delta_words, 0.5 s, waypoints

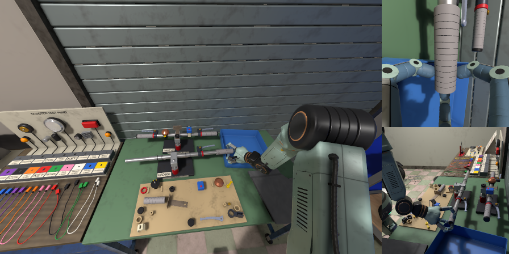R 241 635 526, -40 54 74, 40 -63 67, 31, tips 0 -25 130, 18 13 132, -20 10 132. Base. Camera 740, 0 64 77, 100 0 0

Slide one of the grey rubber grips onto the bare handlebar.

R left 7 up 1 near 1 tipnear 1 close 15t500511494i481485483m523489482 B500500500
